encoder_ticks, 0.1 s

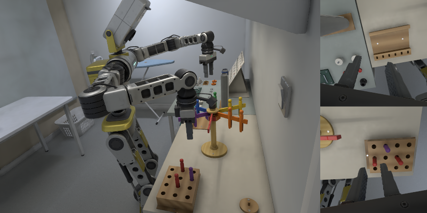R joints 76 90 -74 112 -89 92 29, 342 -432 223, 0 0 -100, -13 -99 0, 25. L joints 97 22 -87 76 94 -97 -168, 516 98 282, 1 0 -100, -66 -75 0, 45. Torso joints 466. Base. Camera 301 -1077 628, -7 91 -40, 99 2 -13
2914,3076,1209,3322,1037,3098,2376,25,3148,2302,1063,2910,3121,945,140,45,466,0,0,2048

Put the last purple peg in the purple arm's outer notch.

2848,3108,1160,3282,1007,2984,2382,25,3148,2302,1062,2909,3121,945,140,45,466,0,0,2048
